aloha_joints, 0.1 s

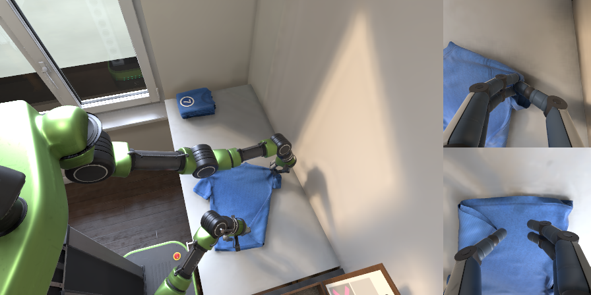R joints -40 4 107 -31 -77 -138, 477 30 852, 9 -1 -100, -99 8 -9, 33, tips 0 -26 146, 12 25 147, -12 24 147. L joints 6 50 37 17 -61 144, 759 275 847, -16 8 -98, 89 -42 -17, 0, tips 0 4 141, 12 -6 145, -12 -7 144. Torso joints 609. Base. Camera 342 -212 1925, 15 54 -83, 97 -25 1
[0.101, 0.873, 0.640, 0.294, -1.068, 2.515, 0.00, 0.000, 0.004, 0.141, 0.012, -0.006, 0.145, -0.012, -0.007, 0.144, -0.704, 0.072, 1.871, -0.539, -1.352, -2.405, 0.27, 0.000, -0.026, 0.146, 0.012, 0.025, 0.147, -0.012, 0.024, 0.147, 0.609, 0.000, 0.000, 0.000]

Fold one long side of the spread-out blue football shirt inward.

[0.101, 0.873, 0.640, 0.294, -1.069, 2.515, 0.00, 0.000, -0.007, 0.135, 0.012, 0.005, 0.139, -0.012, 0.004, 0.139, -0.675, 0.125, 1.797, -0.541, -1.288, -2.417, 0.25, 0.000, -0.025, 0.146, 0.012, 0.025, 0.147, -0.012, 0.024, 0.147, 0.609, 0.000, 0.000, 0.000]
